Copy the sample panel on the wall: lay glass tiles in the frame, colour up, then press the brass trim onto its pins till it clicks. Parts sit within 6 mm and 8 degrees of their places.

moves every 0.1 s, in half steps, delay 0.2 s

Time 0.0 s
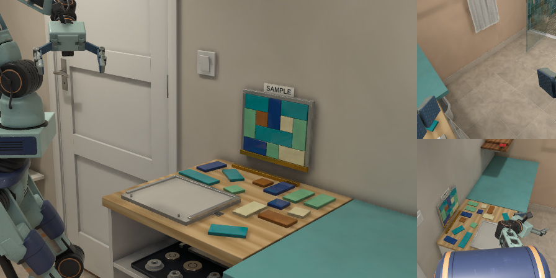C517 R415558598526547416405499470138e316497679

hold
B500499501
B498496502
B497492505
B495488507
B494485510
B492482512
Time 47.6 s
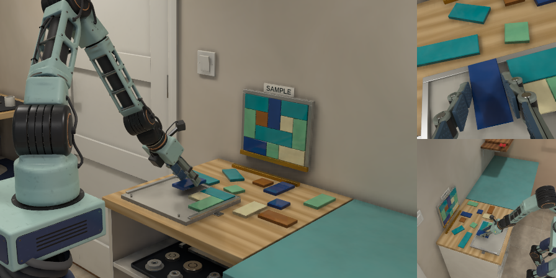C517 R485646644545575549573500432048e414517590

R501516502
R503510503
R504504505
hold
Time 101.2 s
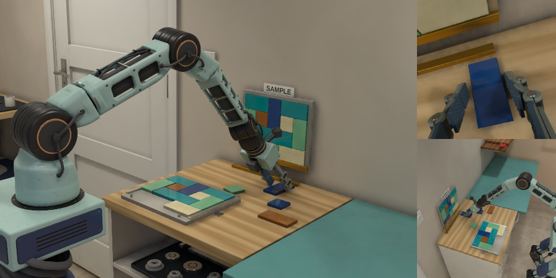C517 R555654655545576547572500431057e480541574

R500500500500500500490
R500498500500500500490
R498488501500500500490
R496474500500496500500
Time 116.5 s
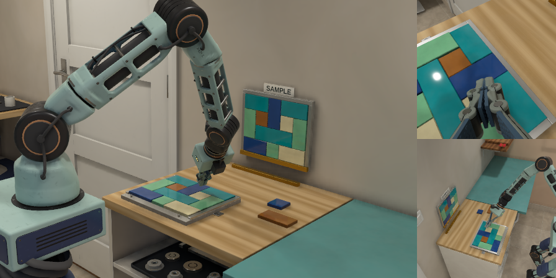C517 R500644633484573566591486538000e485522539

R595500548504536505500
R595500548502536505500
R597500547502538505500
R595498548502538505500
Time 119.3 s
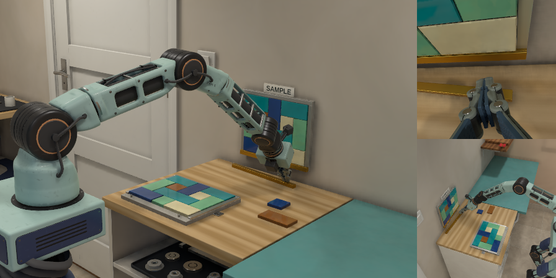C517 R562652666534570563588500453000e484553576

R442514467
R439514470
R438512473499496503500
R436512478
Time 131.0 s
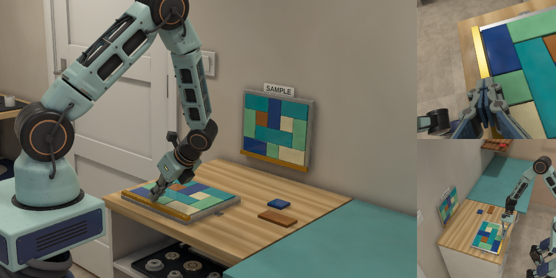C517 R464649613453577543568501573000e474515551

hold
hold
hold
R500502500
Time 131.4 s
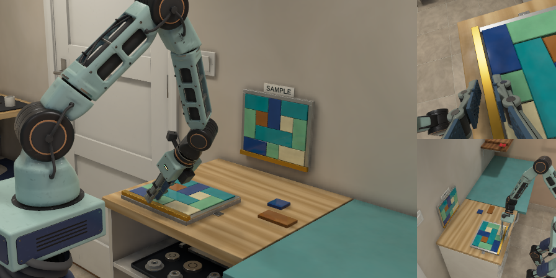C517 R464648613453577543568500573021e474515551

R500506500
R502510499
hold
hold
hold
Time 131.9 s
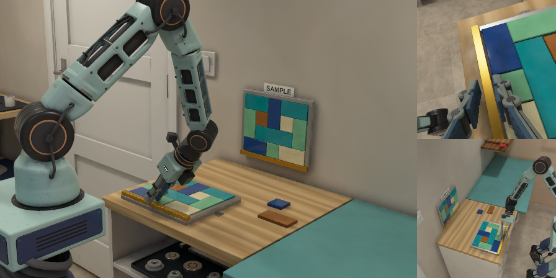C517 R464649613453577543568501573021e475516551

R500502500500500500479
hold
R500502500
hold
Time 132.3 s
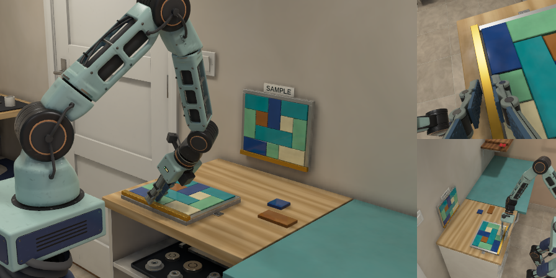C517 R464650613453577544568500573015e475516551

hold
R500498500
R500494500
hold
hold
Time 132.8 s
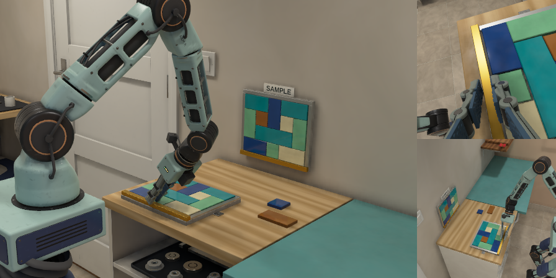C517 R464650613453577544568500573015e475516551

R500500500
hold
hold
hold
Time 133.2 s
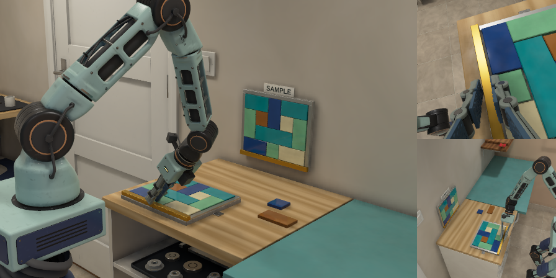C517 R464650613453577543568500573015e475516551

R500500500500500500515
hold
hold
hold
hold
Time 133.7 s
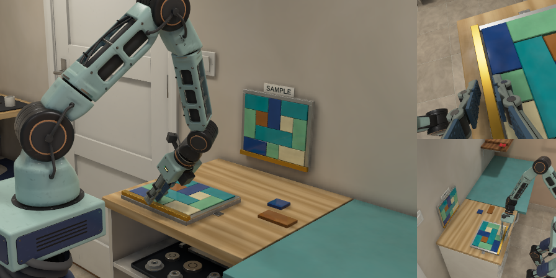C517 R464649613453577543568500573027e475516551

hold
R500496500
R502486499
R502470499
R503452497
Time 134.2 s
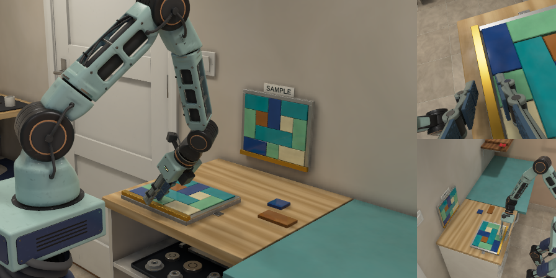C517 R464649613453577544568500573030e475515551

R509438492
R520424480
R529422472
R532422468
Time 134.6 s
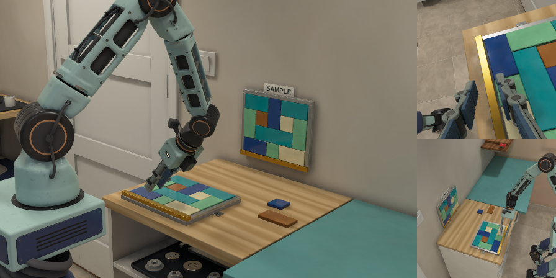C517 R466637611453577544568500573030e468509549

R531430471
R522452480
R515472489
R507488495
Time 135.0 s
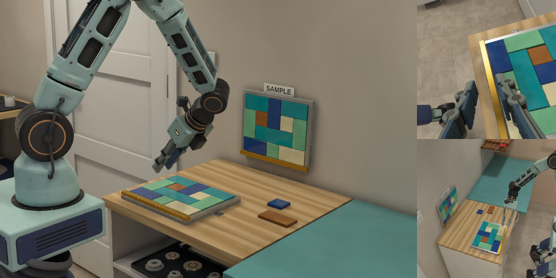C517 R471623606454577544569500573030e459500542

hold
hold
hold
hold
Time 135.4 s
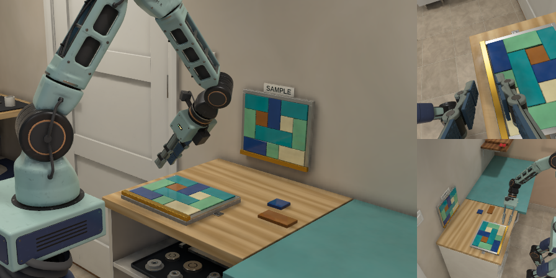C517 R473619604453577544568500573030e457499540

hold
hold
hold
hold
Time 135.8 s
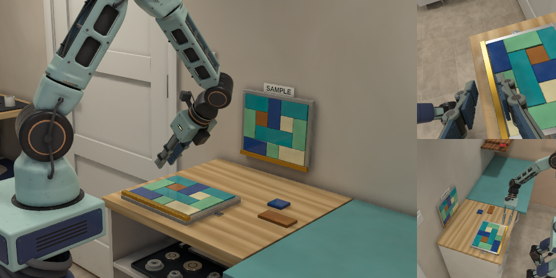C517 R473619604453577544568500573030e457499541

hold
hold
hold
hold
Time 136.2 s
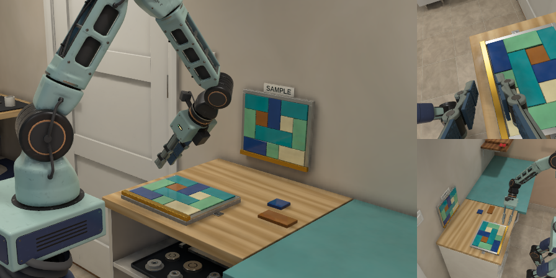C517 R473619604453577544568500573030e457499541

done
